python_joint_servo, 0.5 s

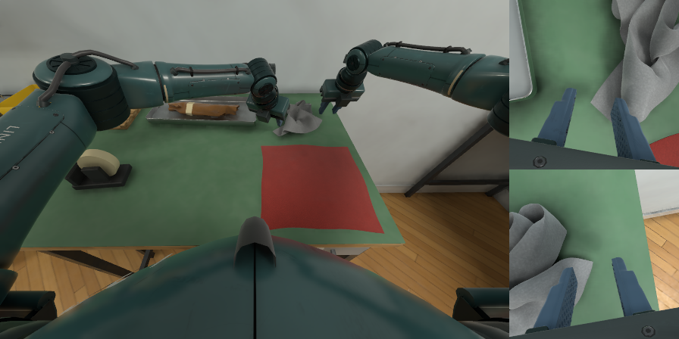R joints 97 32 -107 61 91 -60 27, 678 -258 872, 40 2 -92, 5 -100 0, 38. L joints 94 6 -102 68 76 -56 43, 618 -60 872, 47 -23 -85, -45 -89 -1, 37. Torso joints 304. Base. Head 0 50. Camera 107 0 1227, 64 0 -77, 0 -100 0
right.servo_j([1.689, 0.565, -1.864, 1.062, 1.589, -1.050, 0.477])
right.gripper.move(0.038)
left.servo_j([1.635, 0.099, -1.778, 1.191, 1.329, -0.972, 0.748])
left.gripper.move(0.037)
torso.move(0.304)
base.move(0.000, 0.000, 0.000)
head.move(0.001, 0.872)

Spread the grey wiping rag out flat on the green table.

right.servo_j([1.670, 0.552, -1.863, 1.038, 1.587, -1.034, 0.465])
left.servo_j([1.631, 0.084, -1.803, 1.164, 1.339, -0.945, 0.743])
head.move(0.003, 0.872)
